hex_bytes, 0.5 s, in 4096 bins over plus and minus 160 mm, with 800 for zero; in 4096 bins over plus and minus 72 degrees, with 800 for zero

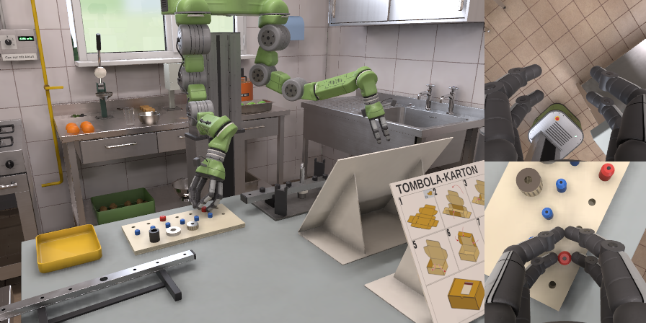R -138 516 1151, -29 86 -41, -82 1 58, 0, tips 18 -8 147, 18 7 147, -18 15 147, -18 -18 147. L 571 415 1593, 33 94 -6, -18 0 -98, 57, tips 18 37 146, 18 -36 147, -18 -36 147, -18 37 147. Base. Camera 554, 0 31 95, 100 1 0

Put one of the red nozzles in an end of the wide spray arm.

8787BB731800800800FFF80080C7EA8007DF7E38007B87EB8008407E18008008008008008008B0800800800800800800800800800800800800800800800
